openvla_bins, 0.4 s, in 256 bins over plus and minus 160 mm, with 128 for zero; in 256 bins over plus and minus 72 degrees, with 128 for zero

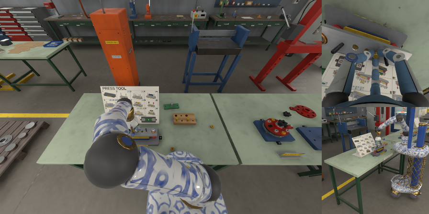R -177 152 701, -2 64 77, -98 -17 11, 8, tips 0 -11 146, 11 6 146, -11 6 146. Base. Head 0 50. Camera 1604, 0 -65 -76

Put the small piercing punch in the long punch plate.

128 128 128 128 128 128 16 128 115 135 144 137 138 112 136 138 128 128 128 128 128
